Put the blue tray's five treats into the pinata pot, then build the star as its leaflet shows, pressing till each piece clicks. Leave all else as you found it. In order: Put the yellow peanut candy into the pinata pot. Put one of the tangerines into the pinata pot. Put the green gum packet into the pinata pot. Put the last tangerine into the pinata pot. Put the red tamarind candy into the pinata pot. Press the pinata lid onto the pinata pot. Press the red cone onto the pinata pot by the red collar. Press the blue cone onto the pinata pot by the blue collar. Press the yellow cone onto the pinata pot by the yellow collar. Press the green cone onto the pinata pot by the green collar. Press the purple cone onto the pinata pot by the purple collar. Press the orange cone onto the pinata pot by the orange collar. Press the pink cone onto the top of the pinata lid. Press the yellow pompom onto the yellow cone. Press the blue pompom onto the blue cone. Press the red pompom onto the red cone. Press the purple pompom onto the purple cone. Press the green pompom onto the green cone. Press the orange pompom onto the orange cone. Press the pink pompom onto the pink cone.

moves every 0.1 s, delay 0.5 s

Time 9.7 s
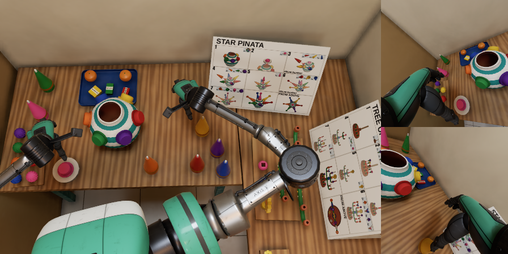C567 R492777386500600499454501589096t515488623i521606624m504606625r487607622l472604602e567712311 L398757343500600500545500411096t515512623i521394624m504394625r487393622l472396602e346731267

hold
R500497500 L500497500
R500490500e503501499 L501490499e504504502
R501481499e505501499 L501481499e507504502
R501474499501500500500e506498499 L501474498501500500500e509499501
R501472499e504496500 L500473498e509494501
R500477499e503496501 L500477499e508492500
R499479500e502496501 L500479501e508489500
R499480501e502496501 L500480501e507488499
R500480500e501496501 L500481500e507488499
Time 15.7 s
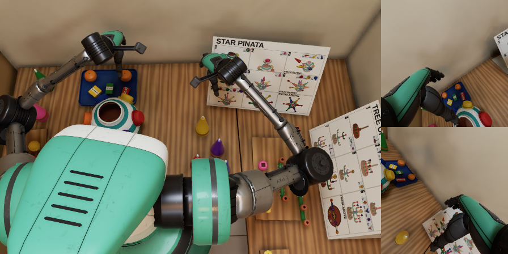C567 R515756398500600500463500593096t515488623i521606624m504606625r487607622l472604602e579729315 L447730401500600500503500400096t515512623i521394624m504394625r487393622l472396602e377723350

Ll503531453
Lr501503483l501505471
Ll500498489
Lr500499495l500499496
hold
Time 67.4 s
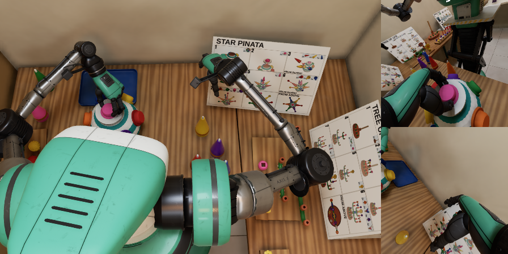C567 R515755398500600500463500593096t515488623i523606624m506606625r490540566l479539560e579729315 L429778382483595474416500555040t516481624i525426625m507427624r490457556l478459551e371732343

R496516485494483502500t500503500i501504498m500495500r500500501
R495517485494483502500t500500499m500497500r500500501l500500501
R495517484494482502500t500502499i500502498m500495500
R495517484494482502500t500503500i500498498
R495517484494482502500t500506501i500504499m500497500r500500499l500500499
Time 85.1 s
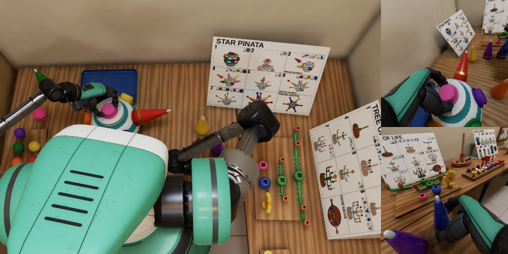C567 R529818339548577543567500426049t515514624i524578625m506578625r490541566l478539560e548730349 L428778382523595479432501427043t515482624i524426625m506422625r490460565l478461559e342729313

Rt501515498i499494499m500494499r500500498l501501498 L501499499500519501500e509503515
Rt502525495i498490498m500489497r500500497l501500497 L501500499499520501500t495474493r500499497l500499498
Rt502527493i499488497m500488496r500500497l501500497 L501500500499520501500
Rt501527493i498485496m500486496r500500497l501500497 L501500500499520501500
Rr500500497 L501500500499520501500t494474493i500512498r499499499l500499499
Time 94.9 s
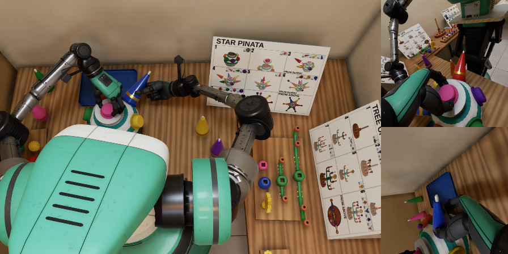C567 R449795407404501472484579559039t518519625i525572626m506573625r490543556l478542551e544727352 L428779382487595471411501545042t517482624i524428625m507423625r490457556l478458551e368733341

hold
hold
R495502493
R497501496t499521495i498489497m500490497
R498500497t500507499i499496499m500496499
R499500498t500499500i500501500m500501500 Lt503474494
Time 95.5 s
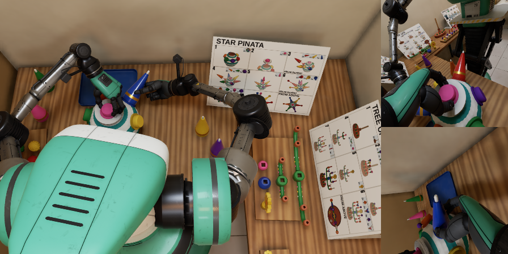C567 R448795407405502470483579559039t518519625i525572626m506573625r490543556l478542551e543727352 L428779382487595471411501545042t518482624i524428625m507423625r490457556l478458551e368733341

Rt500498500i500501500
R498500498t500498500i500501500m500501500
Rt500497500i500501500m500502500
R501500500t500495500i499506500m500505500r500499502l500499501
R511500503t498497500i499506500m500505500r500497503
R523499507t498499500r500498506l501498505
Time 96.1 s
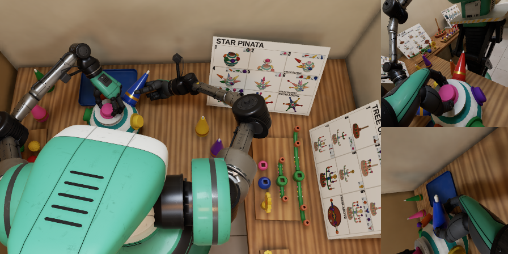C567 R448795407405502469483579558042t518518625i525574626m507575625r490543556l478542551e543727352 L428779381487595472411501545042t517482624i524427625m507423625r490457556l478458551e368733341

R537498509501499499500t498501500i499501500m499500500l501499503
R546495506504498497500t499499500i499501500m499500500r500500503l501498504
R547490495509497494500t499499500r500500502l501498503
R542486483514496491500t499497500i500502500m500502500r500500502e544479478 Lt502474494m499514497
R538485476516495489500t499498500r500500502l500500502e545479472
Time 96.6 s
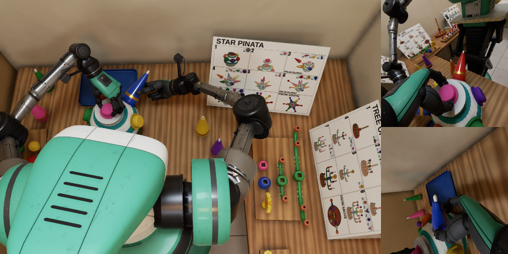C567 R451795407405502468482580558053t517513625i524580626m507581625r490540558l478541552e543727352 L428779381487595472411501545042t517482624i524427625m507423625r490457556l478458551e368733341

R536484475516495489500t500497500i500502500m500503500r500500502e541478470
R535485476516495489500t500498500r500500502e537479468
R534488477516494489500t500498500i500502500m500503500l500501501e532481468
R532491480516494489500e526485470
R530494482516494489500t500498500i500502500e522489470
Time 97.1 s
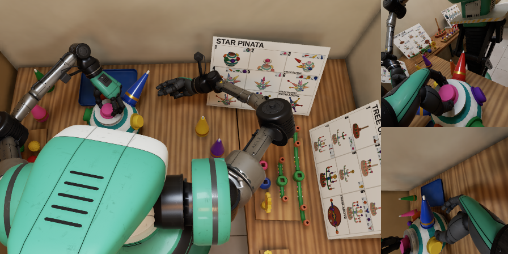C567 R472791404408517466487572569055t515512625i524582626m506582625r490540564l479538558e558721346 L428779381487595472411501545042t517482624i524427625m507423625r490457556l478458551e368733341

R528498484515493489500e519491471
R527501486515493488500e515495474
R525506488515493488500
R523509490515493489500
R522512493515492489500
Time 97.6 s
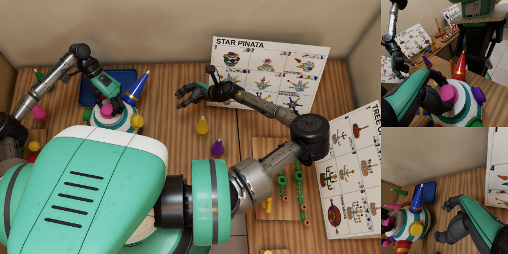C567 R490785392417544467493551586061t515509625i524585626m506585625r490540566l478539559e576711330 L428779381487595472410501545042t516482624i524427625m507423625r490457556l478458551e368733341

R521515495515493488500
R520516496515493488500
R518516496515493489500
R517515496513493490500
R514513496511495492500
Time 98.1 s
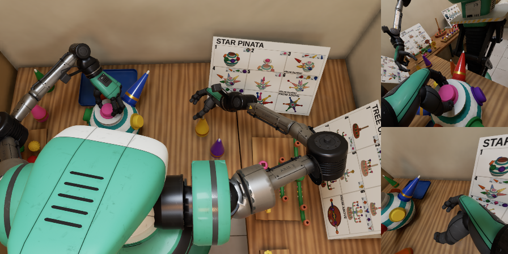C567 R504788386432568474490527596063t515508625i524586626m506586625r490540566l478539559e583708317 L428779381487595472410501545042t516482624i524427625m507423625r490457556l478458551e368733341

R510509498508497494500
R507506498505498496500
R504503500
R501501501501499499500
R500501501
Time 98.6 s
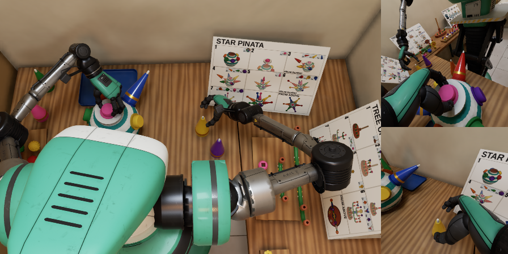C567 R514797384449585486481505598063t515508625i524586626m506586625r490540566l478539559e585709311 L428779381487595472410501545042t516482624i524427625m507423625r490457556l478458551e368733341

hold
hold
Lt501474494i498511498
hold
hold
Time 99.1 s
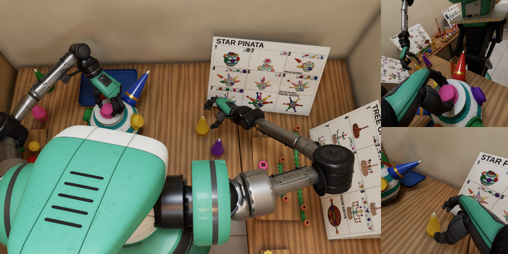C567 R516799383454588491479499598063t515508625i524586626m506586625r490540566l478539559e586709309 L428779381487595472410501545042t516482624i524427625m507423625r490457556l478458551e368733341

hold
hold
R500500502
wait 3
R497508501 L500502501
R494517500499501500500 L500499501
R491525500 L500499501500497501500
R490528499 L500499501500495500500
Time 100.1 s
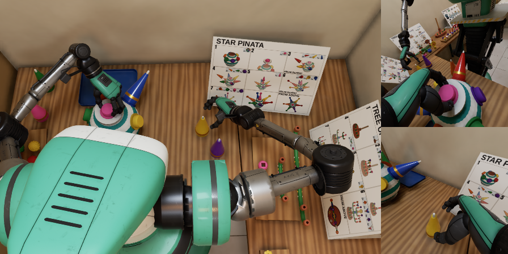C567 R517799384454588491479499598063t515508625i524586626m506586625r490540566l478539559e586709309 L428779381487595472410501544042t516482624i524427625m506423625r490457556l478458551e368733341

R490529498 L500500501500491500500
R492527498t500502500i500499500m500497500 L500500501500488501500
R494521499t500505500i500497500m500495500 L500500502500484501500
R496514500m500495500 L500500502501481500500e483498487
R498507500t500504500i500497500m500495500 L499500502501479500500t508476494i498513497m499516495
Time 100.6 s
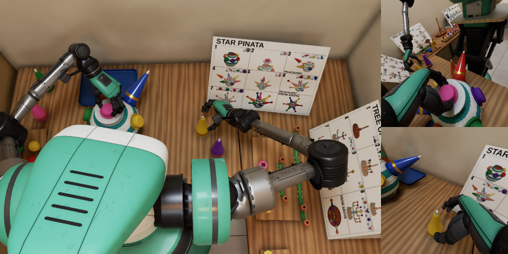C567 R514806384454588490479500598063t515508625i524586626m506586625r490540566l478539559e585711313 L428778381487595471410501543042t515481624i524427625m506422625r490457556l478458551e368733341

R499502500500500499500t500504500i500496500m500495500 L498500501500479500500
R500500500t500504500i500496500m500495500 L498500500500479500500t511476494m499517495
Rt500504500i500495500m500495500 L498500500500479500500
Rt500504500i500494500m500495500 L499500500500479500500
Rt500504500i500494500m500495500 L499500500500479500500
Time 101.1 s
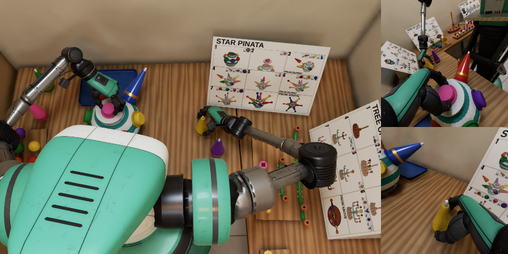C567 R510817383453588490479500598055t515512625i524583626m506581625r490540566l478539559e582721315 L428778381494595469402500521041t510480624i524427626m507421626r490457556l478458551e363734337

Rt500499500i500493500m501500500 L499500500500482500500t511475494i497513497
Ri500493500 L499500500500484500500
Ri500493499 L499500500500488500500
Rt500508499i500497499m500496499 L499501500500492500500t511475494
Rt501518497i499495498m499492498r500500497l500500498 L500503500500499500500
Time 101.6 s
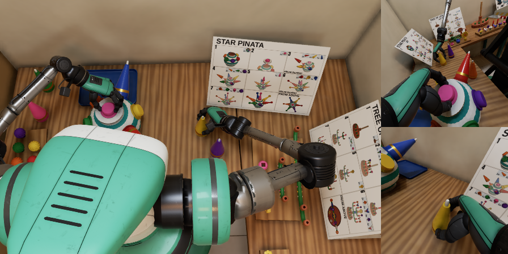C567 R510817383454588490479500598044t515516625i524576626m506574626r490540566l478539559e582722315 L428778382505595469401500486041t512480624i525427626m508421626r490457556l478458551e355733329

Rt502523496i499492498m499490497l501500497 L500505500500504500500
Rt502520496r500500497 L500505500500504501500
Rt501519496i499490497m500490497r500500497l501501497 L500505500499502501500
Rr500500497
Ri499490498r500500497l500500498
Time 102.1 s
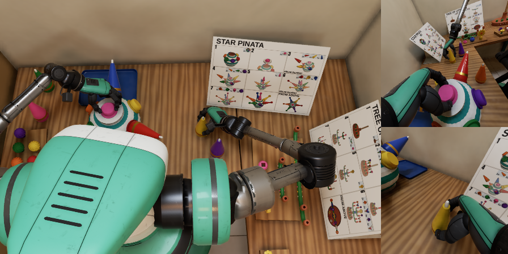C567 R510817383454588490479500598041t515516625i524570626m507573625r490540566l478539559e582722315 L428778382511595471406501466041t514481624i524427626m507422626r490457556l478458551e350733323

Rr500500497l500500498
L500505499
Rr500501498l500501498
hold
R500498501
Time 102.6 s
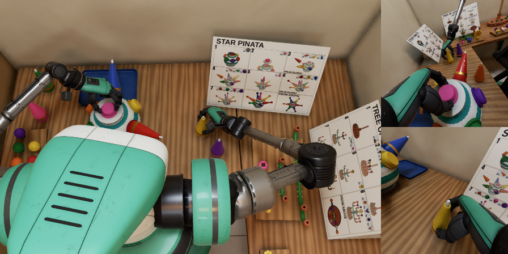C567 R510817383454588490479500598038t515518624i524570625m506572625r490540561l479540555e582722315 L428778382510595470404501471041t516481624i524427625m507422625r490457556l478458551e351733324

R500488501500501501500r499501499l500501499
R499478502501501503500
R498475504502503508500
R497480506504505513500r500501499
R497486507504506516500t502520496i498489497
R496490507505507517500r500502499
R496490509505507518500t502519496i498490497
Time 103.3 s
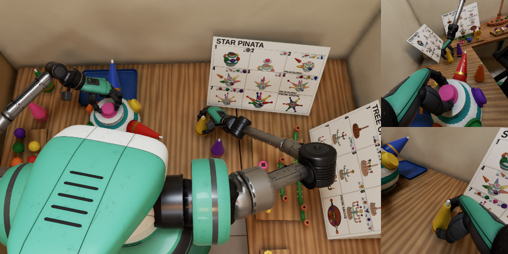C567 R510816383454588490480500598038t515518624i524570625m507572625r490541557l478541552e582721315 L428778382510595470404501471041t516481624i524427625m507422625r490457556l478458551e351733324

R496492507504507518500t502520496
R494490510503506518500t501519496i499491498
R491492511501505518500t501520496i499490498
R488493513498503518500t501519496
R485493514495501518500
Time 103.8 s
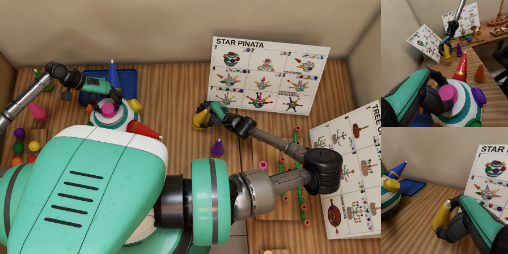C567 R508806386436577500489491599038t515518624i524570625m507572625r490542556l478542551e584721310 L428778382510595470404501471041t516481624i524427625m507422625r490457556l478458551e351733324

R482494515492499517500
R480495515490497515500
R479497515488494513500
R479498515487492511500
R479499515486491510500
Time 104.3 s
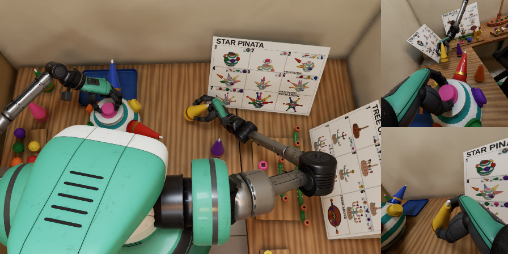C567 R503800391416553509503487599038t515518624i524570625m506572625r490543556l478542551e582726312 L428778382510595470404501471041t516481624i524427625m507422625r490457556l478458551e351733324

R479499514486491509500
R479499514485491509500
R479499514485491508500e471498532
R479499514486491508500e468500531
R478499513487491508500
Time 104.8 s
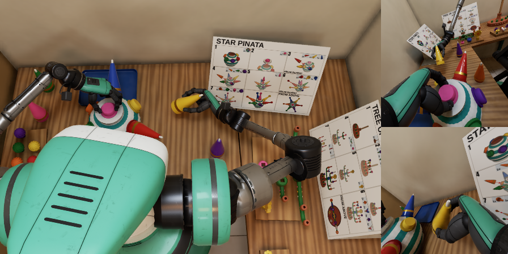C567 R493797398405530495496505600038t515518624i524570625m506572625r490543556l478542551e575728324 L428778382510595470404501471041t516481624i524427625m507422625r490457556l478458551e351733324

R476501509488492508500
R474501505490493507500
R476502499493496504500
R480502496
R489501496499500500500
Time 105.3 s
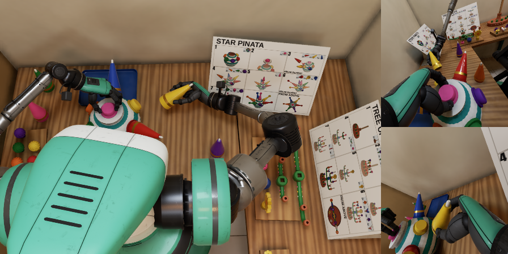C567 R482796404404510474477527594038t515518624i524570625m506572625r490543556l478542551e561728341 L428778382510595470404501471041t516481624i524427625m507422625r490457556l478458551e351733324

hold
R500500501
R500500501
hold
hold
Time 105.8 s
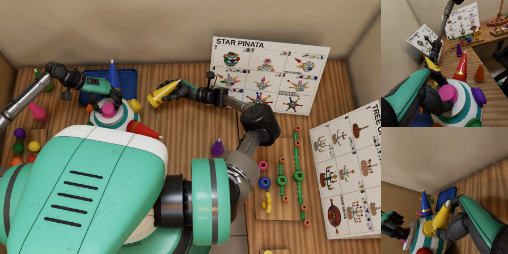C567 R471796405407497464465538586038t515518624i524570625m506572625r490543556l478542551e549732347 L428778382510595470404501472041t516481624i524427625m507422625r490457556l478458551e351733324

hold
R493496500
R486492499500499499500
R481489498
R480490497500499498500
R481493497501499499500
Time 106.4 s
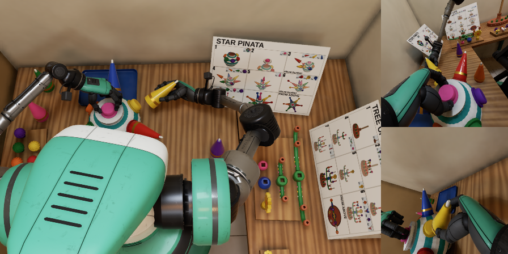C567 R469796405407497463465538586038t515518624i524570625m506572625r490543556l478542551e549732347 L428778382510595470404501471041t516481624i524427625m507422625r490457556l478458551e351733324

R484497496
R488502495
R491503495
R495503497
R498501499
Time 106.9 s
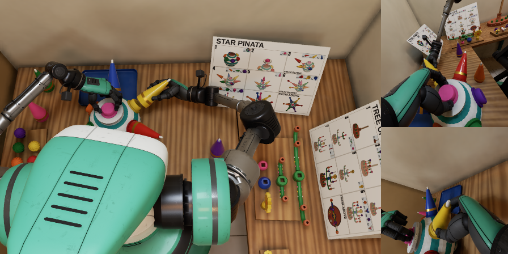C567 R462792404407498462465538585038t515518624i524570625m506572625r490543556l478542551e549729349 L428778382510595470404501471041t516481624i524427625m507422625r490457556l478458551e351733324

hold
hold
R497501499
R495502497
R493503496
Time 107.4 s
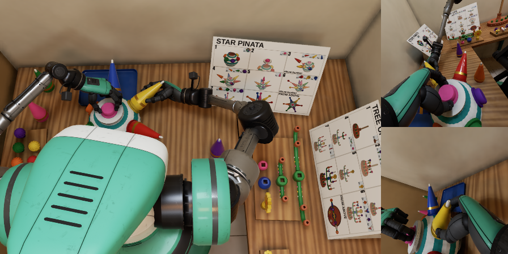C567 R457793401408499462464538585039t515517624i524570625m506572625r490543556l478542551e548730349 L428778382510595470404501471041t516481624i524427625m507422625r490457556l478458551e351733324

R493504496
R493504496
R491504494t501523496i498489498m500490497
R490505493t501525494i498488497m500489496
R488506492499499499500t500528493i498487496m499488496 Lt508473493i498511498m498514496
Rt500528493i498486496
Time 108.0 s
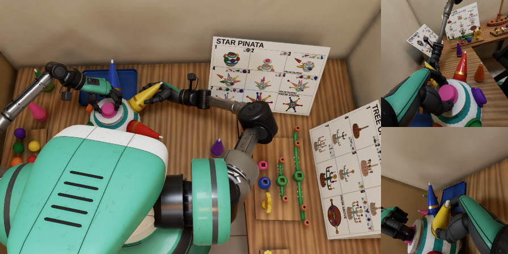C567 R455794400408499462464538585039t515517624i524570625m506572625r490543556l478542551e547730349 L428778382510595470404501471041t516481624i524427625m507422625r490457556l478458551e351733324

R489505492
hold
hold
R494503495 L499502500t504486498i499505499m500506499
R498501497t500521496i499490498m499491498 L499500500t500499500i500500501m500500501
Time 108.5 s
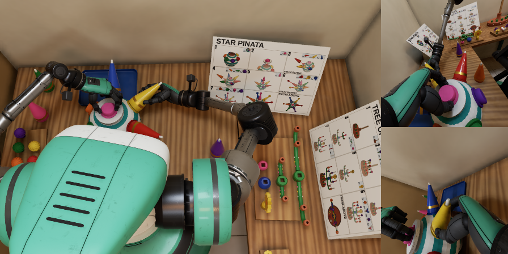C567 R455794400407498462465537586039t518517624i524570625m507571624r490543556l478542551e547731349 L428779382510595470404501472042t516483624i524428625m507424625r490457556l478458551e351733324

R499500498t500507499i500496499m500497499 L499499500t500501500i500499500m500499500
R500500498t500499500i500501500m501500500 Lt500502500i500499500m500498500
Rt500499500m500501500 Lt501502500i500499499m500498499
Rt500498500i499501500m500501500 L499498500t501503500i500498500m500497500
R499500499t500498500i500502500m500502500 L498488500500499500500t500504500i499492500m500495500r500502503l500501502
R501500500t500495500i500507500m500506500r500499501l500499501 L494478502500498500500t499501500i499492500m500498501
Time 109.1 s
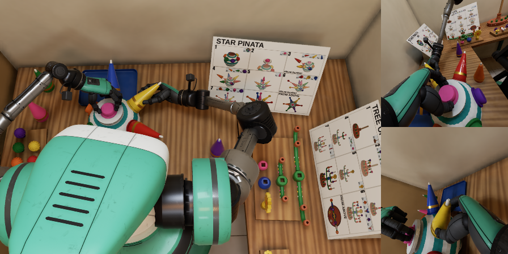C567 R454794400408499461464538585039t517517624i524570625m506572625r490543556l478542551e547731349 L428778382510595470404501471044t516484624i524427626m506423625r490457556l478458551e351733324

R510498504t499497500i500510500m500507500r500499502l500500503 L482475509500493499500t499502500m500498500r500503504l501502505
R521496510t498499500i499506500m500504500r500498506l500499503 L469479517500488499500m500499500r500501505l500501503
R533494516t498501500r500499504l501497504 L457486524499483498500l500500503e486486488
R537491519501499500500t499500500i500501500m500501500r500497504l501498504 L452491526499482498500t499501500i500499500m500499500r500500502l500500503
R525482520506497497500r500498503l500500503 L449494527499481498500m500499500r500500502l501500502
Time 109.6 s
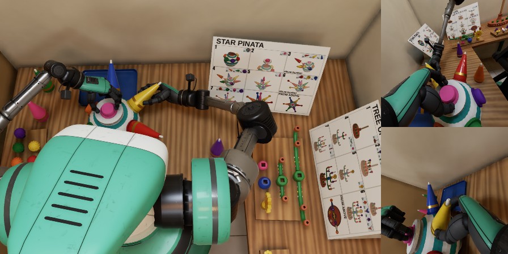C567 R454794400408499461464538585045t517514624i524573625m507575625r490543556l478542551e547731349 L427775382510595470405500470053t516488624i524421626m506419625r490458557l478459552e350732324

R504470518511494495500t500498500i500502500m500503500r500499503l500501503 L450494526499481498500t500501500i500499500m500498500r500500502
R485464512514492493500 L450495526499481498500t500501500r500500502l501500501
R474463508515491492500t500498500i500502500m500502500r500501502 L450496525499481498500t500502500i500499500r500500502
R470464506516490492500i500502500m500502500l501499501e486467513 L453498524499481498500i500499500
R471465506516490492500t500498500i500502500e483467513 L455500523499480498500i500498500m500499500
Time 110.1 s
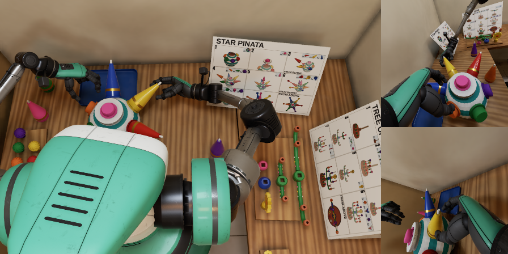C567 R468791407408500461464537585054t515512624i524581625m507581625r490540562l478539557e549728349 L409767392519594472415502448057t515489625i523417626m506417625r490460563l478460558e345726320

R473468504515491492500i500502500 L458502522499480498500i500499500
R474472501515491491500t500498500i500502500m499502500 L460505520500481499500t500501500i500499500
R476476498515491491500e485471506 L463508519500481499500
R478480495515490491500e482471506 L466511517499480499500m500499500
R480485492515490491500t500499500e484474504 L468514515499480498500
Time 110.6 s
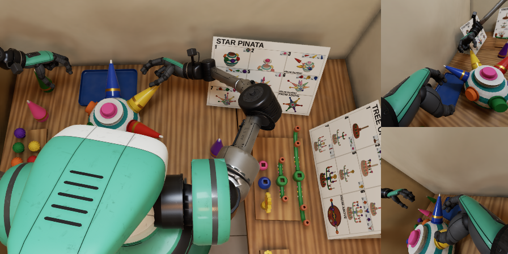C567 R459775411416523451454521587059t515510624i524584625m507584625r490540565l479539560e547715354 L385765406532592479437504422061t515491625i524416626m506415625r490460566l479460559e342724316

R481489490515490491500e485475502 L470516514500481499500
R484494487515491491500e486475501 L473518513500481499500e500502498
R486498485515491491500e487476499 L476521511499481499500e500502498
R487500483514490490500e486476498 L478524510499480499500
R487501482514490490500e483476498 L479526508499480499500
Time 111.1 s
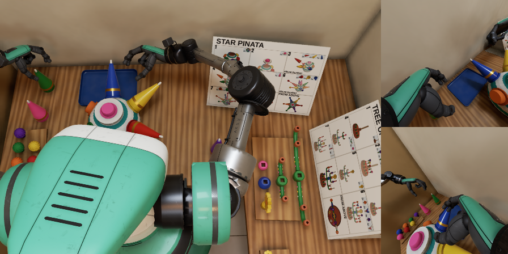C567 R447764411430548447442506582063t515508624i524586625m506586625r490540566l479539560e539700358 L366769416541591490467504406062t515492625i524414626m506414625r490460566l479460559e342724316

R487502481514490490500e482476497 L481527508500481499500
R487502481514490490500e482477496 L481527508500481499500
R487502481514490490500e483479495 L482528507499481499500
R487502482515490491500e483479494 L483526507499481499500
R487503481515491491500e482481494 L486523506500483499500
